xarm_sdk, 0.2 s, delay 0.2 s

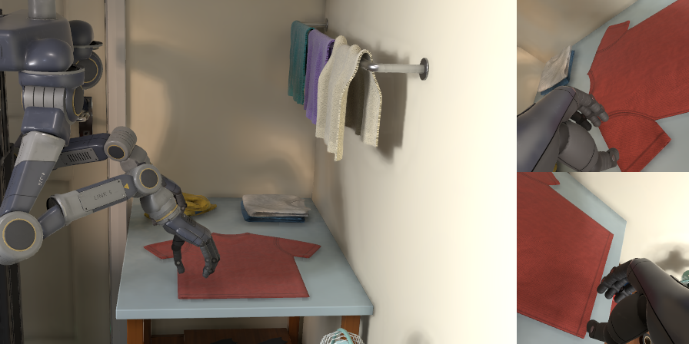R 374 -207 69, 0 0 -100, 100 -9 0, 40, tips 15 20 125, 21 74 126, 4 74 126, -12 75 122, -27 77 109. L 311 64 83, 0 0 -100, -95 -30 0, 40, tips 15 -19 124, 21 -74 125, 4 -75 126, -12 -75 122, -28 -77 109. Base. Camera 312 -1672 740, 13 95 -29, 99 -12 5
right.set_servo_cartesian([374.1, -206.6, 68.7, 179.7, 0.0, 84.8])
right.set_gripper_position(351)
right.move_thumb(14.7, 19.5, 124.6)
right.move_index(21.0, 74.1, 125.8)
right.move_middle(4.0, 74.3, 125.9)
right.move_ring(-12.4, 74.7, 121.8)
right.move_little(-27.5, 77.1, 109.3)
left.set_servo_cartesian([310.8, 64.0, 83.3, 179.9, 0.3, -72.4])
left.set_gripper_position(355)
left.move_thumb(14.8, -19.2, 123.9)
left.move_index(21.0, -74.0, 125.1)
left.move_middle(4.1, -74.6, 125.8)
left.move_ring(-12.4, -75.1, 121.7)
left.move_little(-27.7, -77.2, 109.3)
base.move(0.0, 0.0, 0.0)

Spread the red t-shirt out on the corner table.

right.set_servo_cartesian([373.8, -206.9, 62.4, 179.7, 0.0, 84.7])
right.set_gripper_position(353)
right.move_thumb(14.7, 19.1, 124.7)
right.move_index(21.0, 73.9, 125.9)
right.move_middle(4.1, 74.2, 125.9)
right.move_ring(-12.4, 74.5, 121.7)
left.set_servo_cartesian([305.4, 51.2, 62.9, 180.0, 0.2, -70.5])
left.set_gripper_position(358)
left.move_thumb(14.7, -18.9, 123.8)
left.move_index(20.9, -74.2, 125.2)
left.move_middle(4.1, -73.9, 125.0)
left.move_ring(-12.4, -74.9, 121.7)
left.move_little(-27.6, -77.0, 109.4)
base.move(-0.2, 0.1, 0.0)
